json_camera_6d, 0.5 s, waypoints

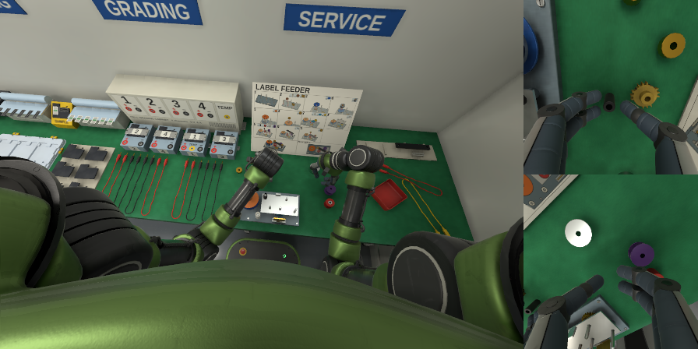R 237 14 765, 0 43 90, 80 54 -26, 17, tips 0 -18 145, 12 17 146, -12 17 146. L 28 -6 831, 0 43 90, 10 -90 42, 24, tips 0 21 145, 12 -21 147, -12 -20 146. Base. Camera 785, 0 -42 -91
{"right": {"position": [0.237, 0.014, 0.765], "rotation": [0.602, -0.722, 0.341, 0.799, 0.545, -0.256], "gripper": 0.017, "thumb": [0.000, -0.018, 0.145], "index": [0.012, 0.017, 0.146], "middle": [-0.012, 0.017, 0.146]}, "left": {"position": [0.028, -0.006, 0.831], "rotation": [-0.994, -0.094, 0.046, 0.105, -0.899, 0.424], "gripper": 0.024, "thumb": [0.000, 0.021, 0.145], "index": [0.012, -0.021, 0.147], "middle": [-0.012, -0.020, 0.146]}, "base": [0.000, 0.000, 0.000]}

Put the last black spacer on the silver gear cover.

{"right": {"position": [0.237, 0.014, 0.766], "rotation": [0.602, -0.722, 0.341, 0.799, 0.545, -0.256], "gripper": 0.017, "thumb": [0.000, -0.018, 0.145], "index": [0.012, 0.016, 0.146], "middle": [-0.012, 0.016, 0.146]}, "left": {"position": [0.029, -0.004, 0.836], "rotation": [-0.994, -0.094, 0.047, 0.105, -0.900, 0.423], "gripper": 0.017, "thumb": [0.000, 0.018, 0.145], "index": [0.012, -0.015, 0.146], "middle": [-0.012, -0.016, 0.146]}, "base": [0.000, 0.000, 0.000]}
